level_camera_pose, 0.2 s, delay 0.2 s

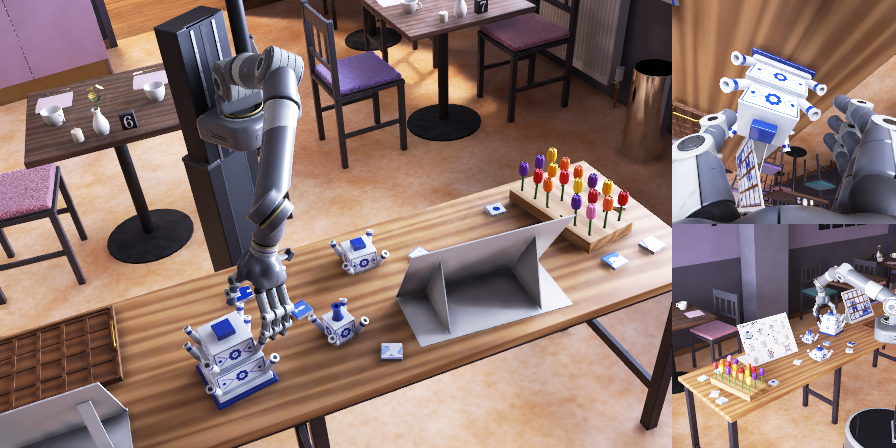R -313 1108 1143, -30 94 -15, 70 11 -70, 126, tips 0 -78 176, 30 73 178, 0 72 178, -30 72 178. Base. Camera 1296, -6 60 80, 99 10 0
R422777536470594485570511430126t500500500i500500500m500500500r500500500 B500500500

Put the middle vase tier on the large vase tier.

R435777553475596489565508424123t500503499i500497500m500498500r500497501
